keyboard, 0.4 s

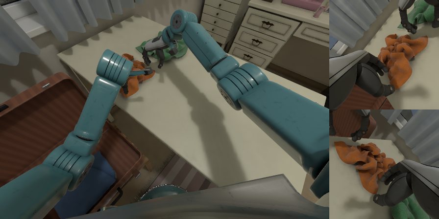R -49 420 506, -5 100 2, -92 -5 38, 39, tips 15 20 124, 21 73 126, 4 74 125. L -166 416 368, -4 100 5, 52 7 -85, 38, tips 15 -20 124, 21 -73 125, 4 -74 125. Base. Head -10 58. Camera 1254, 0 85 53, 100 0 0

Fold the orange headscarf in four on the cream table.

R> a11 f16 w4 k1 q1 l2 L> d1 f12 w5 k3 q2 l2
